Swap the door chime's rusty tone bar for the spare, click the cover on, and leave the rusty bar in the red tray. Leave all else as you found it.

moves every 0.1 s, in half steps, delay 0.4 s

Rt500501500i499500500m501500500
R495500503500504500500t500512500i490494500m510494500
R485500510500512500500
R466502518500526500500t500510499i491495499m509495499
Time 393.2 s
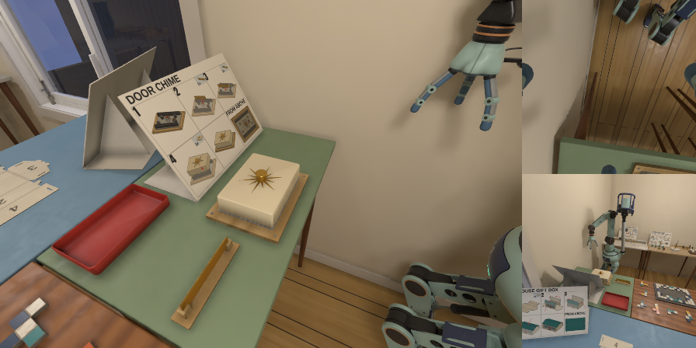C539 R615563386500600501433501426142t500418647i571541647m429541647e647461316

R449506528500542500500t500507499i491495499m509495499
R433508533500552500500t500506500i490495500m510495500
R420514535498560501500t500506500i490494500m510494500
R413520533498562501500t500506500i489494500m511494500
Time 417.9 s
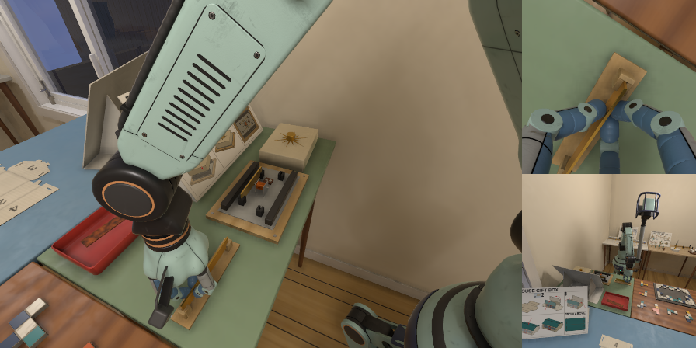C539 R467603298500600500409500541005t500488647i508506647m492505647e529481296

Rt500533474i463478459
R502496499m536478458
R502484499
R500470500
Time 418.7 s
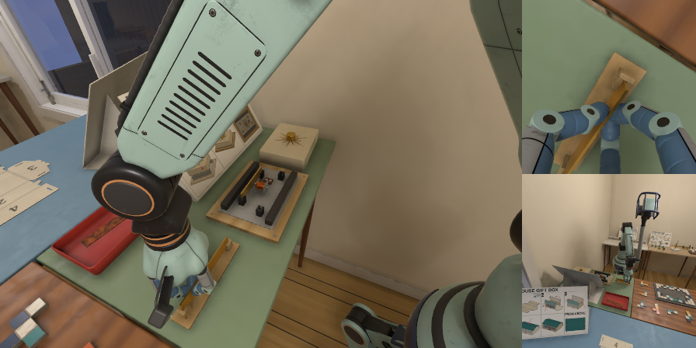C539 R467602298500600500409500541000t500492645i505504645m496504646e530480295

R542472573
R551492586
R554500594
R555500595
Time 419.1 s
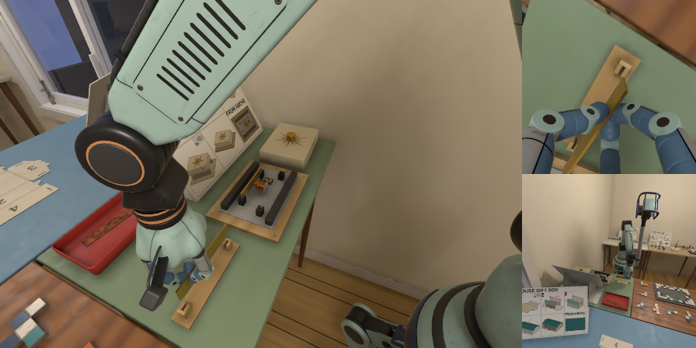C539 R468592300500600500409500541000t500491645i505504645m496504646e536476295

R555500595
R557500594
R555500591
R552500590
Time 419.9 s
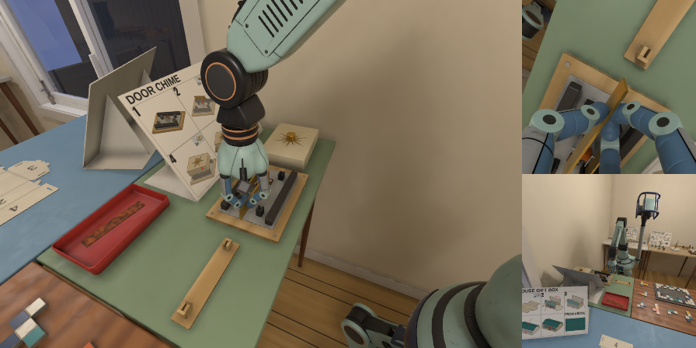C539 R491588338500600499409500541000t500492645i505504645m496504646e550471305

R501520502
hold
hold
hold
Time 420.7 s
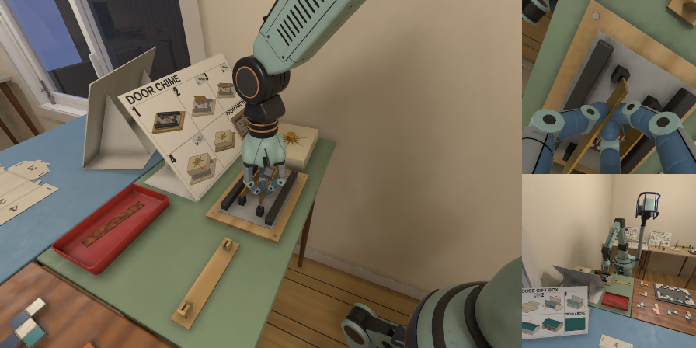C539 R499594352501600500409501541000t500492645i505504645m496504646e549474311

R502506499501500502500
R502506499
hold
hold
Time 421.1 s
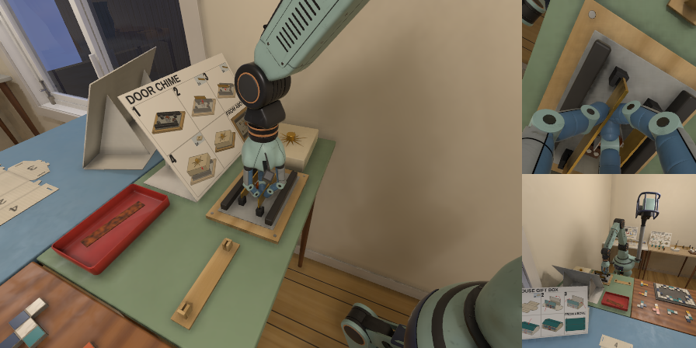C539 R499597352499600499409500541000t500492645i505504645m496504646e548475312

hold
R499500503
R501500504
R502502506
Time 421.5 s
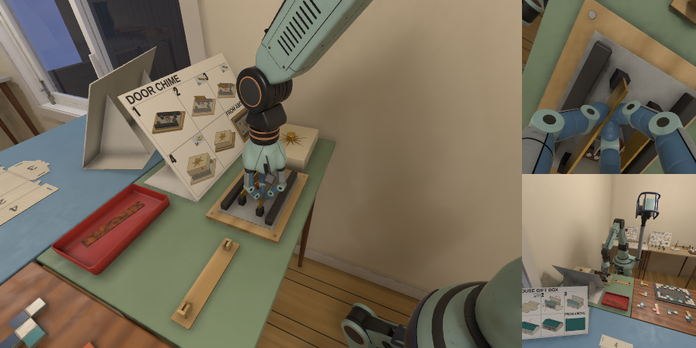C539 R499598352498600499409499541000t500492645i505504645m496504646e548475313

R503502505
R502502503
R498504501
R498504501
R500504500
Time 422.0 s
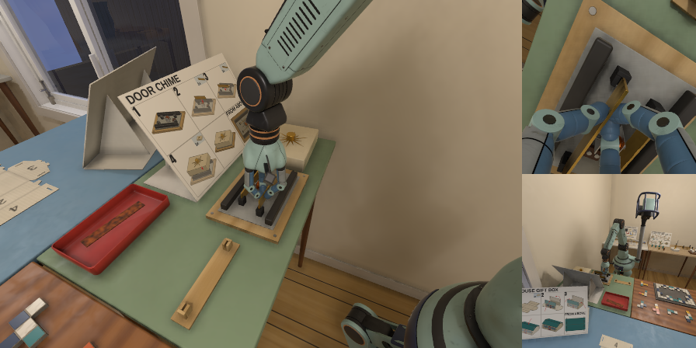C539 R499598353498600499409499541000t500492645i505504645m496504646e548475313

R500506500
R499508498
R499508498
R500506500
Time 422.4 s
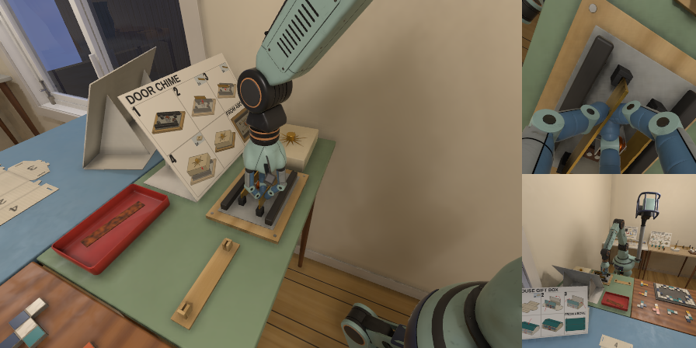C539 R499599353498600499409499541000t500491645i505504645m496504646e547476314

R500504500
hold
hold
hold
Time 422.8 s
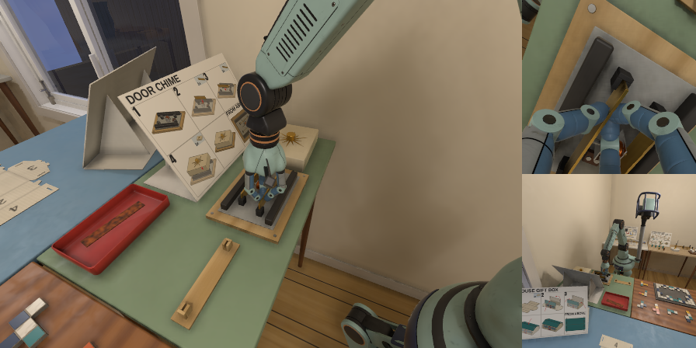C539 R499601353498600499409499541000t500491645i505504645m496504646e546476314

Rt500518489i478487483m522487482
R500498500t500499500i499500500m501500500
Rt500498500i502501500m498501500
Rt500496500i503502500m497502500
Rt500495500i505502500m494503500
R500498500t500498500i502501500m496501500
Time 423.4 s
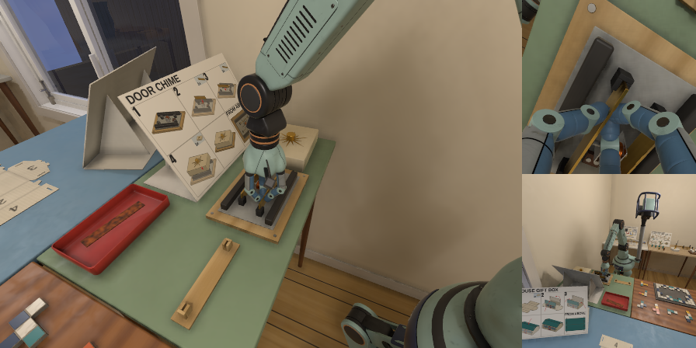C539 R499601353498600499409499541000t500491645i505504645m496504646e546476314

R500484500t500487500i512506501m487507500
R501466502t500486501i515508501m484508500
R502446506m487507500
R506434515
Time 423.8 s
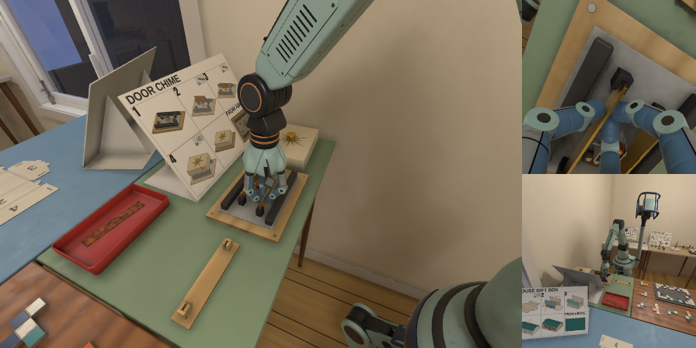C539 R499601353498600499409499541007t500486646i508506645m492506646e546476314

R515452548
R524480578
R531496595i501500500
R534500596
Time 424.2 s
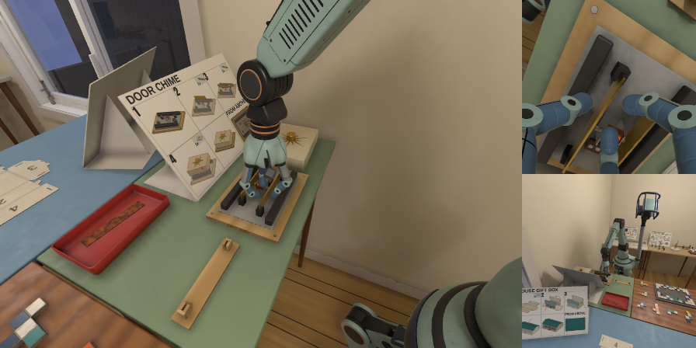C539 R499594353498600499409499541036t500473647i521513646m478513646e550474312

R533500594
R534502596502500499500
R534502596
R531502595
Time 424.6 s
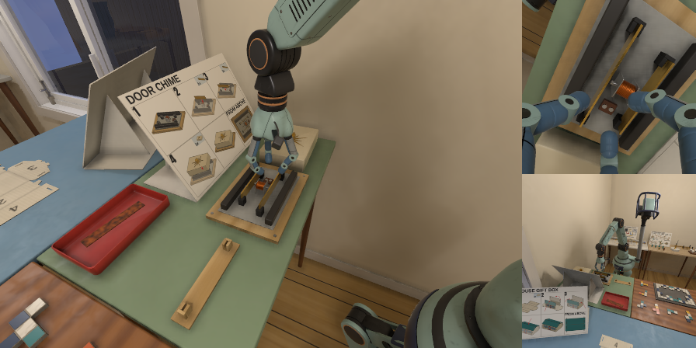C539 R504587368498600499409499541041t500471647i525514647m475515647e552474315

R531500595502500499500
R531500592
R532502590503500498500
R529502582
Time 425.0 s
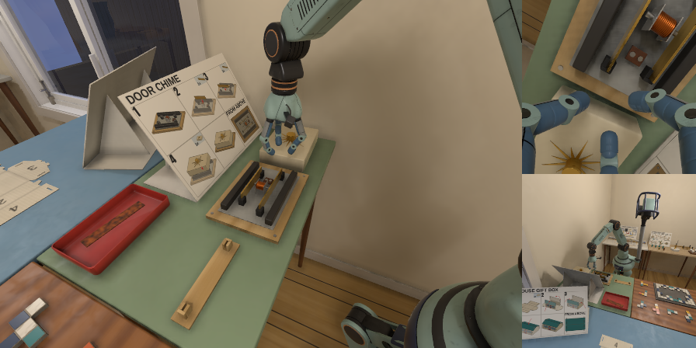C539 R512587388499600498409499541042t500471647i525514647m475515647e551480326

R522500565
R514500541
R506500520
hold
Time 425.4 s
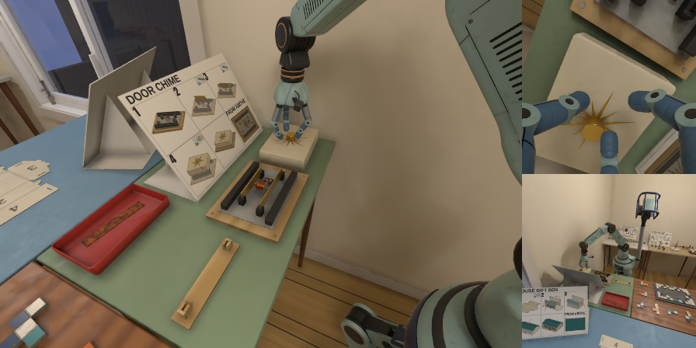C539 R519587408500600499409500541042t500471647i525514647m475515647e552488338

R500500500
hold
R500502500
R500514500500498500500
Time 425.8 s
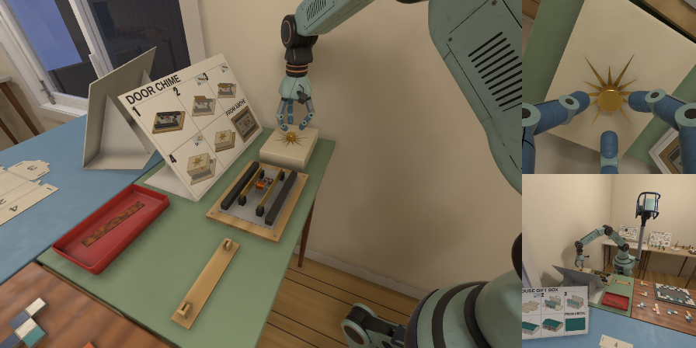C539 R523587418500600499409500541042t500471647i525514647m475515647e553494344

R500528500500496500500
R500534500500496500500
R499534498
R499532498500498500500
R500526500
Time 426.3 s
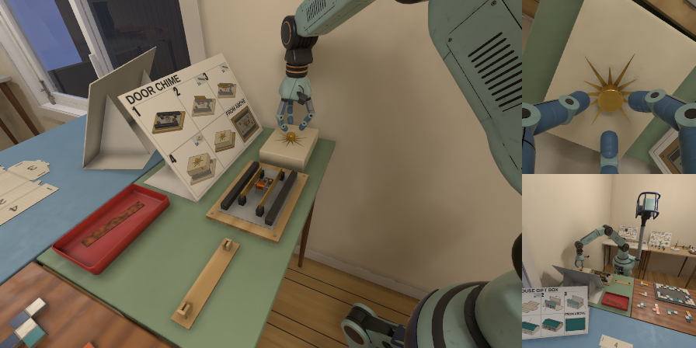C539 R523588419500600500409500541042t500471647i525514647m475515647e553494344

R500516500
hold
hold
Rt500506500i496498500m504498500
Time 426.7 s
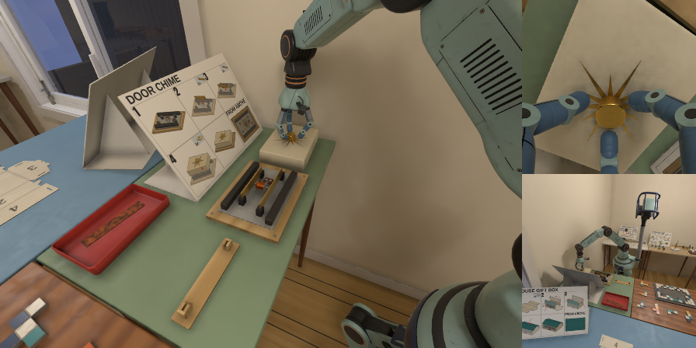C539 R522596418500600500408500538042t500471647i525514647m475515647e552497346

R500502500
Rt500506500i496498500m504498500
Rt500506500i496497500m504497500
Rt500506499i496497500m504497500
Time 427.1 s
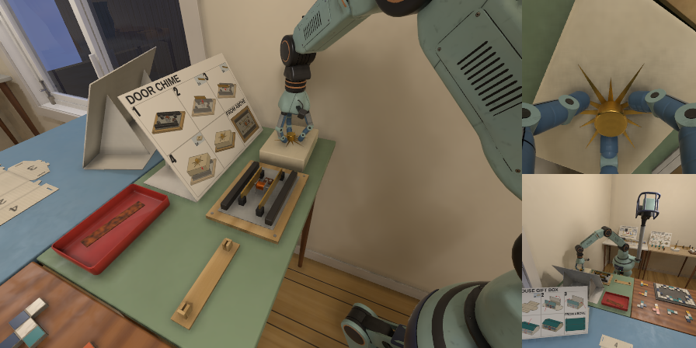C539 R522598418500600500408500538042t500471647i525514647m475515646e551497346

Rt500506499i496497500m504497500
Rt500506500i495498500m500501500
Ri495498500m500501500
Rt500505497i492496496m509496496
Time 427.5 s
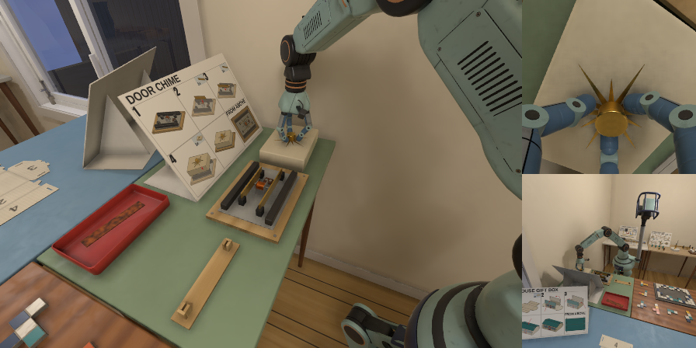C539 R523598418500600500408500538029t500478647i520511647m480512647e551497346

Rt500518489i476486484m526485484
Rt500529479i464479468m538478469
R500498500t500524485i470483477m532482477
R500482500
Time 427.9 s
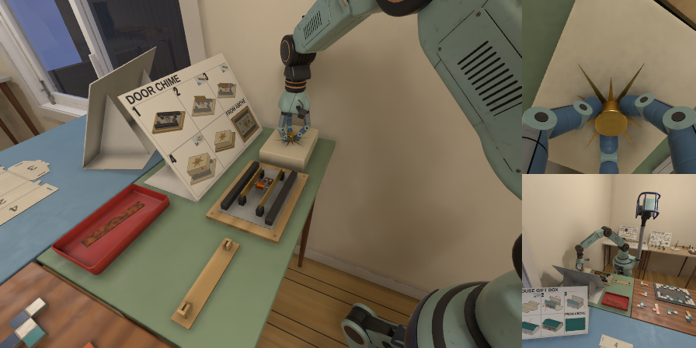C539 R523598418500600500408500538023t500484647i517510647m480511647e551497346

R500462500i469483477m532481477
R500438500t500526483i466481472m535479472
R498424497t500528481i464480469m537478469
R490426478t500531477i461479464m540477464
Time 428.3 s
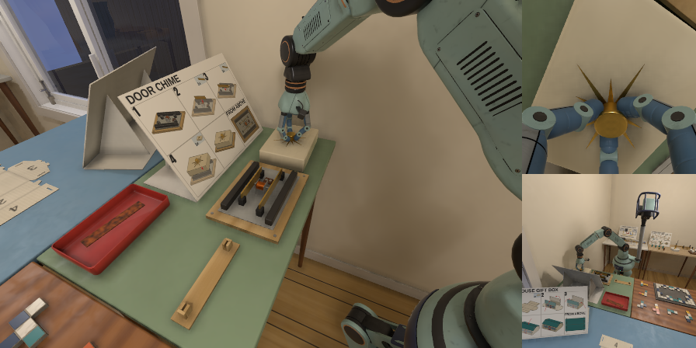C539 R522598418500600500408500538019t500486645i515508645m482510645e551497346

R478442454
R469466429500502500500t500531478
R462486412
R459496407
